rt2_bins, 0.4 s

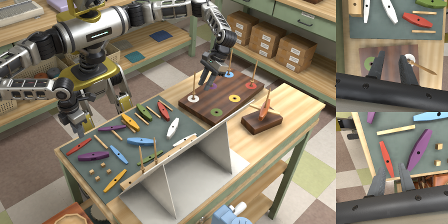R 356 -261 100, 1 6 -100, 99 11 2, 27. L 491 248 161, -7 -41 -91, -99 16 0, 30. Base. Camera 1229 -530 964, -58 46 -67, 62 78 0

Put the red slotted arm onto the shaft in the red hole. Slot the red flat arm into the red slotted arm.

0 124 93 101 120 129 136 192 124 108 120 128 128 70 186 128 128 128
